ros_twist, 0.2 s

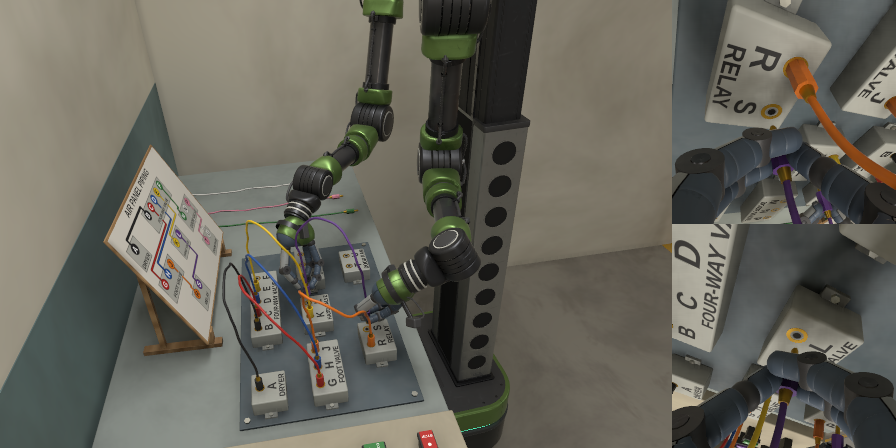R 419 270 90, -1 53 -85, -88 -40 -24, 0, tips 0 -10 145, 12 -2 143, -12 14 146. L 302 406 90, 36 -39 -85, 92 28 26, 0, tips 0 11 145, 12 2 143, -12 -13 147. Base. Camera 491 1173 822, -14 -83 -54, -98 21 -6

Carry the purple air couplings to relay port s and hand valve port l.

right_twist: {linear: {x: 0.000, y: 0.000, z: -0.032}, angular: {x: 0.00, y: 0.00, z: 0.00}}
right_gripper: {position: 0.000}
right_thumb: {thumb_x: 0.000, thumb_y: 0.000, thumb_z: 0.000}
right_index: {index_x: 0.000, index_y: 0.000, index_z: 0.000}
right_middle: {middle_x: 0.000, middle_y: 0.000, middle_z: 0.000}
left_twist: {linear: {x: 0.003, y: -0.004, z: -0.033}, angular: {x: 0.00, y: 0.00, z: 0.00}}
left_gripper: {position: 0.000}
left_thumb: {thumb_x: 0.000, thumb_y: 0.000, thumb_z: 0.000}
left_index: {index_x: 0.000, index_y: 0.000, index_z: 0.000}
left_middle: {middle_x: 0.000, middle_y: 0.000, middle_z: 0.000}
cmd_vel: {linear: {x: 0.000, y: 0.000}, angular: {z: 0.00}}
